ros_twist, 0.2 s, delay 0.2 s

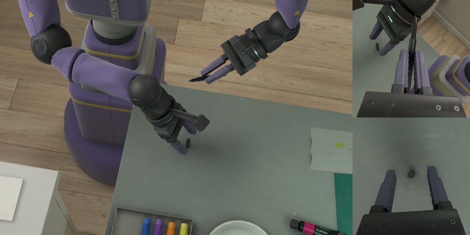R 329 235 34, 13 54 -83, 97 -24 0, 42. L 233 259 159, 51 -73 -46, -77 -62 14, 8. Camera 790 234 1076, -44 -3 -90, -16 99 5

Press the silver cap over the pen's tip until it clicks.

right_twist: {linear: {x: 0.000, y: 0.001, z: 0.002}, angular: {x: 0.00, y: 0.00, z: 0.00}}
right_gripper: {position: 0.025}
left_twist: {linear: {x: 0.000, y: 0.000, z: 0.000}, angular: {x: 0.00, y: 0.00, z: 0.00}}
left_gripper: {position: 0.000}
